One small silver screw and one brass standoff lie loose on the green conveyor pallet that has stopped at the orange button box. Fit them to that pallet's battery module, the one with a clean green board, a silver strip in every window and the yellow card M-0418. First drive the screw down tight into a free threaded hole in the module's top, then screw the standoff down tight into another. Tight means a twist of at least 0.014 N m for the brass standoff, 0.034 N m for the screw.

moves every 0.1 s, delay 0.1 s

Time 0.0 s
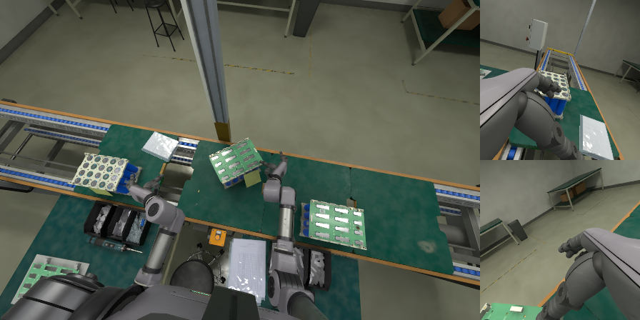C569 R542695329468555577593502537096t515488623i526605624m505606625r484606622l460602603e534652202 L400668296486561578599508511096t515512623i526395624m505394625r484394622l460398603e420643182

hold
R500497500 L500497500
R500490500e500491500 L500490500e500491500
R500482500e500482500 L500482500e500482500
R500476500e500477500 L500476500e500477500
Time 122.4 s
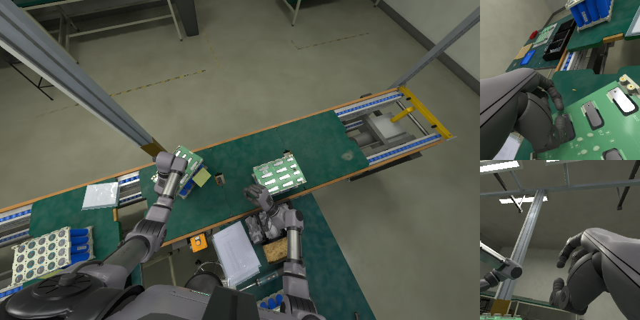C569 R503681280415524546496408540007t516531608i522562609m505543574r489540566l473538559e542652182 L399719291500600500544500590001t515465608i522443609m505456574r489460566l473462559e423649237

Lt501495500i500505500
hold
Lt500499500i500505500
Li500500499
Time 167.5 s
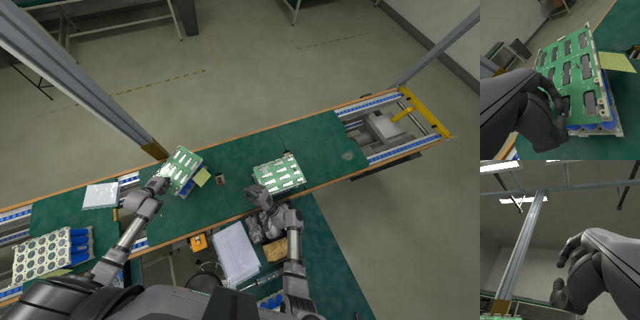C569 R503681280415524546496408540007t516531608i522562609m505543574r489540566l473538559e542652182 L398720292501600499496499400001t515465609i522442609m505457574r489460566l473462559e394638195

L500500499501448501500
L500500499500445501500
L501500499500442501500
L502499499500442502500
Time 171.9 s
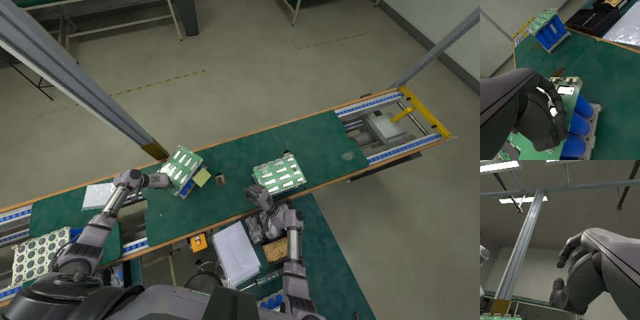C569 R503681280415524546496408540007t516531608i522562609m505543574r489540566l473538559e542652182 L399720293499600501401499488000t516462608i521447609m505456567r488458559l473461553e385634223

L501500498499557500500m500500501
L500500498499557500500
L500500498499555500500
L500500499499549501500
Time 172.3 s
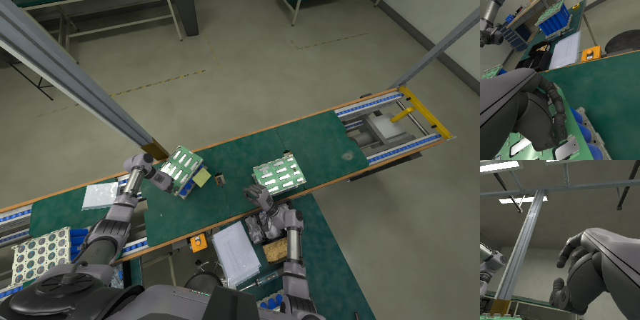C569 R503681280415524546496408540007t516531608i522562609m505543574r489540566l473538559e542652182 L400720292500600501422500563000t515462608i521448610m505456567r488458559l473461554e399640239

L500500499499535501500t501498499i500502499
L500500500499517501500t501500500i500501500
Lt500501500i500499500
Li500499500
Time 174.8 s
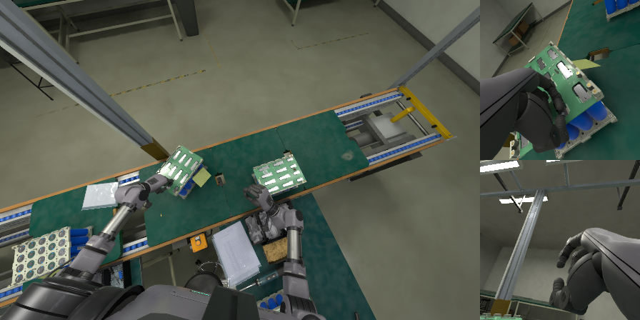C569 R503681280415524546496408540007t516531608i522562609m505543574r489540566l473538559e542652182 L398721293500600499448499414000t516465608i522442610m505457574r489460566l473462559e383632203

L501499499501455501500
L501500499501454501500
L500500499501452501500
L500500499501448501500
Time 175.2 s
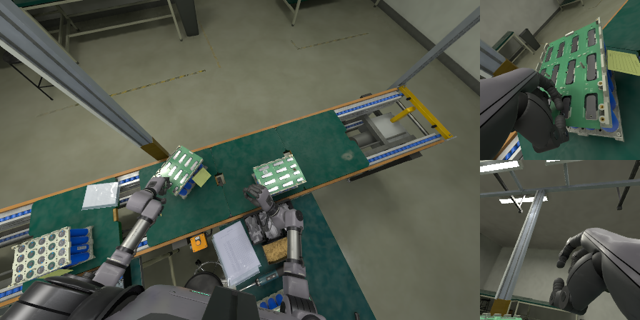C569 R503681280415524546496408540007t516531608i522562609m505543574r489540566l473538559e542652182 L398720292501600499509499400000t516465608i522442610m505457574r489460566l473462559e397639194

L500500499500444501500
L501500499500442501500
L501500499500442502500
L501500498500442502500
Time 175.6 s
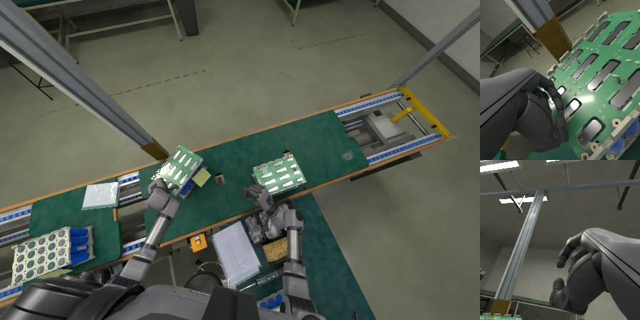C569 R503681280415524546496408540007t516531608i522562609m505543574r489540566l473538559e542652182 L398720292501600500575499434000t516465608i522442610m505457574r489460566l473462559e413647197

L502499498499443501500
L502499499499442501500
L503500500499442501500
L503500501499443500500
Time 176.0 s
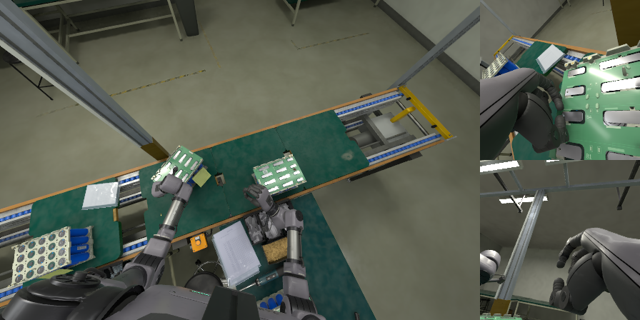C569 R503681280415524546496408540007t516531608i522562609m505543574r489540566l473538559e542652182 L398720291501600501600499510001t515465608i522442610m505457574r489460566l473462559e424652213

L502499500499442500500
L502499500499448500500
L502499500498457500500
L501499500498473500500
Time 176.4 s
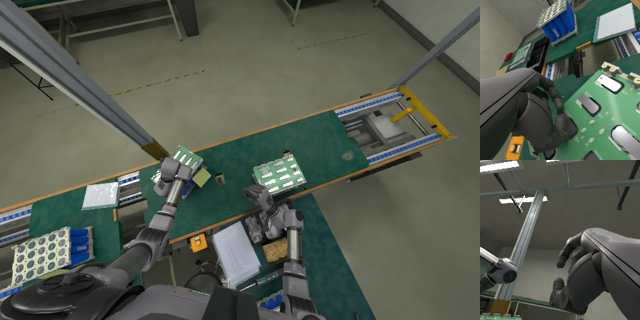C569 R503681280415524546496408540007t516531608i522562609m505543574r489540566l473538559e542652182 L399721291500600501564499577001t516465608i522442610m505457574r489460566l473462559e425650232

L500499501499488500500
hold
hold
Lt500499500i500501500
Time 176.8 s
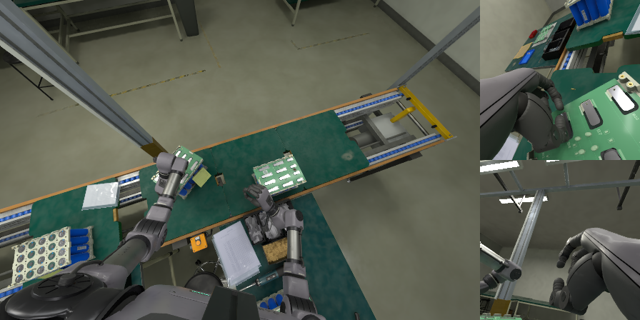C569 R503681280415524546496408540007t516531608i522562609m505543574r489540566l473538559e542652182 L400720291500600500543500590001t516465608i522442610m505457574r489460566l473462559e423649238

Lt500496500i500505500
Lt500496500
Lt500501500i500505500
Lt500501500i500501500
Lt501498498i500502498m500500499r500500499l500500499
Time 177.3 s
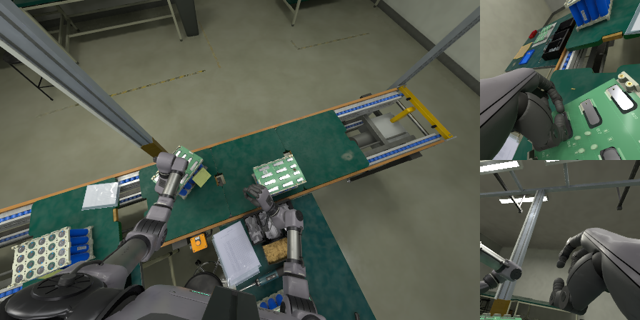C569 R503681280415524546496408540007t516531608i522562609m505543574r489540566l473538559e542652182 L399720291500600500544500590000t515463608i521447610m505457574r489460566l473462559e423649238

Lt501496499i500502498m500500497r500500497l500500497
hold
Lm500500497r500500497
Lm500500497r500500497l500500498
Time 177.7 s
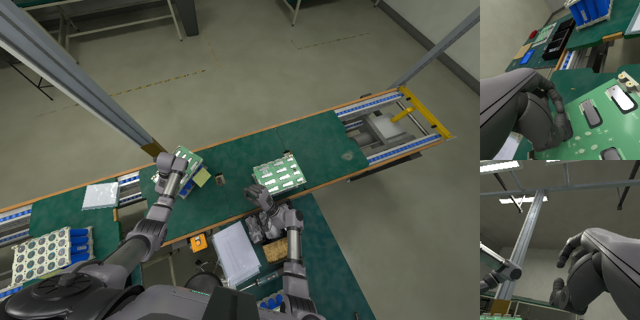C569 R503681280415524546496408540007t516531608i522562609m505543574r489540566l473538559e542652182 L400720291500600500544500590000t516463608i521447609m505457571r489460563l473462557e423649238

Lm500500497
L500500499500502500500t500497499i500503498m500500497r500499498l500499498
L499500499500514500500m500500497
L499501499500530500500m500499498r500499499l500499498
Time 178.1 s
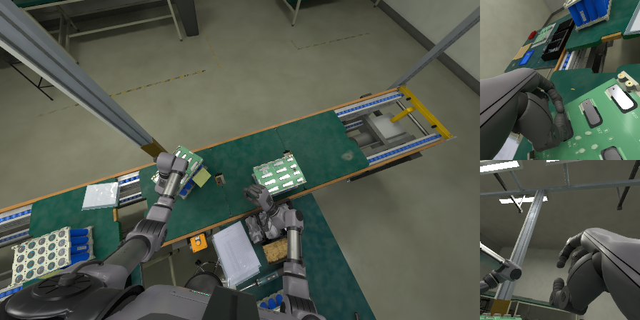C569 R503681280415524546496408540007t516531608i522562609m505543574r489540566l473538559e542652182 L399720291500600500546500589000t515462608i521447609m505456568r489459560l473462554e423649237

L498501499500544500500t501496499i500504498m500499498r500499498
L498501499500552500500
L497500499500556500500t501495498m500500499r500499498l500499499
L497501500500558500500i500505497m500500499
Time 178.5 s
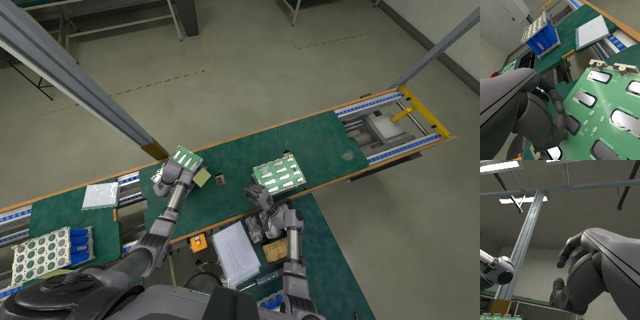C569 R503681280415524546496408540007t516531608i522562609m505543574r489540566l473538559e542652182 L399720291500600500589500545000t516463608i521448609m505455565r488458558l473461553e426651226

L497501500501559501500t501493497m500500498r500499499l500499499
L497501500501558501500r500499499
L497501500501559500500t500496498i500503498m500500499
L497501501500559500500m500500502r500501501l500501501
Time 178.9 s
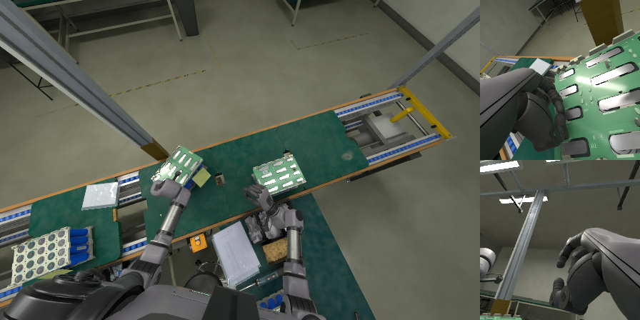C569 R503681280415524546496408540007t516531608i522562609m505543574r489540566l473538559e542652182 L398720291500600500594500465000t516463608i521448609m505455563r488457557l472460552e422651206

L498501501500558500500r500501502
L498501501501558500500
L498500501501554499500m500500502r500501502l500500501
L498500501500552499500
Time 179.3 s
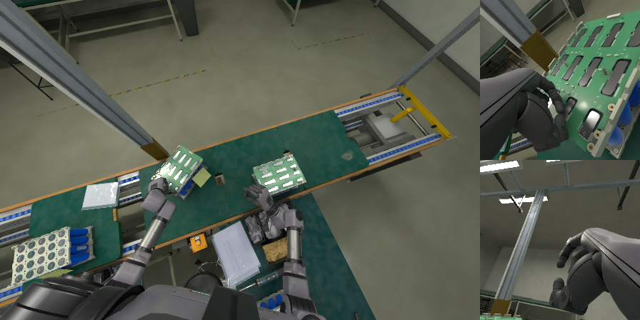C569 R503681280415524546496408540007t516531608i522562609m505543574r489540566l473538559e542652182 L398720292499600500540500408000t516463608i521448609m505455565r488458558l472461553e407644194

L498500502500548499500
L499501502500546500500
L499501502500546500500
L499501502500544499500
